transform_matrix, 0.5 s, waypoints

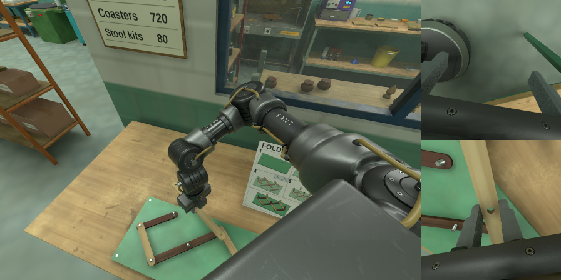R 388 -146 107, 0 1 -100, 21 -98 -1, 23. L 331 450 162, 0 0 -100, 99 13 0, 110. Base. Camera 119 -42 769, 59 -36 -72, -52 -85 0
right matrix: 0.978 0.206 0.002 0.388 0.206 -0.978 0.006 -0.146 0.004 -0.005 -1.000 0.107; gripper: 0.023
left matrix: -0.125 0.992 -0.001 0.331 0.992 0.125 0.004 0.450 0.004 -0.001 -1.000 0.162; gripper: 0.110
base: 0.000 0.000 0.000

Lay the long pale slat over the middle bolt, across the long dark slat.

right matrix: 1.000 0.006 0.000 0.314 0.006 -1.000 0.007 -0.071 0.000 -0.007 -1.000 0.087; gripper: 0.000
left matrix: -0.125 0.992 -0.001 0.331 0.992 0.125 0.003 0.450 0.003 -0.001 -1.000 0.162
